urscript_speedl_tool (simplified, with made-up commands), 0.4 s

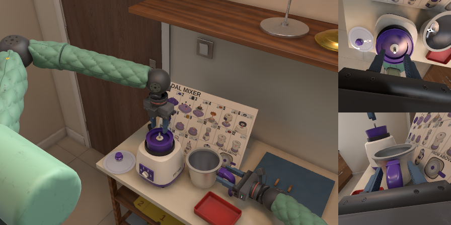R 213 940 831, -79 3 62, 62 0 79, 60. L -38 791 937, 0 100 0, 80 0 -60, 45. Base. Camera 1039, 0 61 79, 100 0 0

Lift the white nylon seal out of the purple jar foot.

right: speedl(in_tool([0.094, -0.001, -0.018, 0.00, 0.00, 0.00]), a=5)
right: rq_move(115)
left: speedl(in_tool([0.000, 0.000, 0.000, 0.00, 0.00, 0.00]), a=5)
left: rq_move(151)
set_base([0.000, 0.000, 0.000])
